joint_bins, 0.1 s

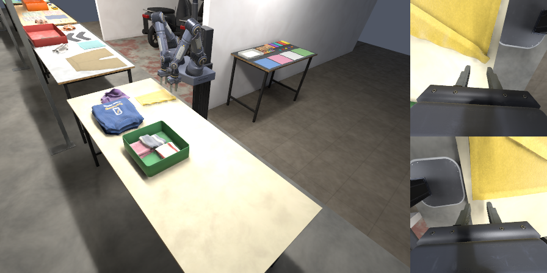R joints -41 54 1 120 -58 25 7, 320 31 72, 14 -1 -99, 99 0 14, 37. L joints 1 28 -6 133 -56 21 -42, 341 232 100, 9 1 -100, -100 -4 -9, 38. Torso joints 576. Base. Camera 1264 1683 1045, -52 -56 -64, -77 63 8

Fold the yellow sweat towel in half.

132 125 131 127 136 133 127 93 128 130 131 119 139 136 131 94 128 128 128 128
